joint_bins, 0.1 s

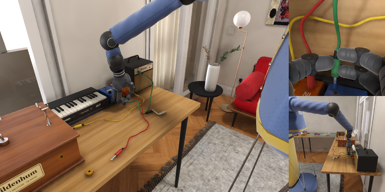R joints 84 24 -116 82 -73 -9 68, 803 -209 817, -1 -24 -97, 13 96 -24, 4, tips 0 -15 158, 15 9 160, -15 13 160. Torso joints 835. Base. Camera 172 487 1355, 52 -71 -48, -81 -59 0

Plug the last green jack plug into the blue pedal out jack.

128 127 128 125 128 129 126 0 128 128 128 128 128 128 128 128 128 128 128 128 128
